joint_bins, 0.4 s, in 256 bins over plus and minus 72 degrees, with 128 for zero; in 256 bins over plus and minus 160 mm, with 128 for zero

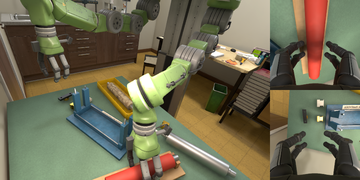R joints 1 64 21 25 124 142 32, 705 -213 1045, 0 0 -100, -1 100 0, 49, tips 19 -33 146, 18 32 146, -18 33 147, -18 -33 146. L joints -1 56 12 28 134 107 25, 731 239 904, 12 20 -97, 50 83 24, 59, tips 19 38 147, 18 -38 146, -18 -38 146, -18 37 146. Torso joints 694. Base. Camera 955 312 1336, -72 -43 -54, -57 81 11

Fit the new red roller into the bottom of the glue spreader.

128 128 128 128 128 128 128 99 128 128 128 128 128 128 128 128 128 128 128 128 128 128 128 128 128 128 128 69 128 117 128 128 139 128 128 138 128 128 117 128 128 128 128 128
